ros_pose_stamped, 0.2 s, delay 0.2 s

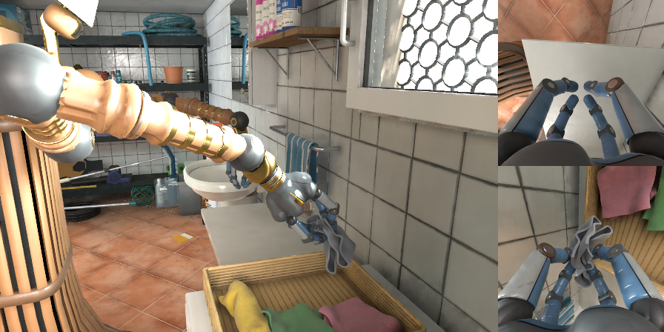R 668 -531 246, 70 -1 -71, -49 71 -50, 17, tips 0 -19 176, 22 4 177, 2 18 176, -19 -3 176. L 678 227 132, 0 0 -100, 71 71 0, 23, tips 0 21 179, 21 0 179, -1 -21 179, -21 0 179. Base. Camera 252 -1242 611, 29 92 -25, 95 -30 -1
right_pose: {position: {x: 0.6684, y: -0.5308, z: 0.2458}, orientation: {x: -0.348, y: 0.857, z: -0.149, w: 0.349}}
right_gripper: {position: 0.0174}
right_thumb: {thumb_x: 0.0000, thumb_y: -0.0190, thumb_z: 0.1762}
right_index: {index_x: 0.0217, index_y: 0.0038, index_z: 0.1767}
right_middle: {middle_x: 0.0021, middle_y: 0.0180, middle_z: 0.1755}
right_ring: {ring_x: -0.0191, ring_y: -0.0030, ring_z: 0.1759}
left_pose: {position: {x: 0.6776, y: 0.2271, z: 0.1323}, orientation: {x: 0.382, y: 0.924, z: -0.001, w: 0.001}}
left_gripper: {position: 0.0229}
left_thumb: {thumb_x: 0.0000, thumb_y: 0.0212, thumb_z: 0.1788}
left_index: {index_x: 0.0206, index_y: -0.0003, index_z: 0.1789}
left_middle: {middle_x: -0.0005, middle_y: -0.0213, middle_z: 0.1793}
left_ring: {ring_x: -0.0209, ring_y: -0.0002, ring_z: 0.1786}
base: {forward: 0.0000, left: 0.0000, turn_left: 0.000}

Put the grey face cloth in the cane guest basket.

right_pose: {position: {x: 0.6672, y: -0.5402, z: 0.2456}, orientation: {x: -0.348, y: 0.858, z: -0.150, w: 0.348}}
right_gripper: {position: 0.0025}
right_thumb: {thumb_x: 0.0000, thumb_y: -0.0108, thumb_z: 0.1721}
right_index: {index_x: 0.0047, index_y: -0.0002, index_z: 0.1675}
right_middle: {middle_x: -0.0001, middle_y: 0.0053, middle_z: 0.1680}
right_ring: {ring_x: -0.0043, ring_y: 0.0001, ring_z: 0.1679}
left_pose: {position: {x: 0.6776, y: 0.2270, z: 0.1322}, orientation: {x: 0.382, y: 0.924, z: -0.001, w: 0.001}}
left_gripper: {position: 0.0232}
left_thumb: {thumb_x: 0.0000, thumb_y: 0.0208, thumb_z: 0.1792}
left_index: {index_x: 0.0204, index_y: -0.0002, index_z: 0.1789}
left_middle: {middle_x: -0.0005, middle_y: -0.0210, middle_z: 0.1791}
left_ring: {ring_x: -0.0209, ring_y: -0.0002, ring_z: 0.1794}
base: {forward: 0.0001, left: 0.0002, turn_left: 0.000}
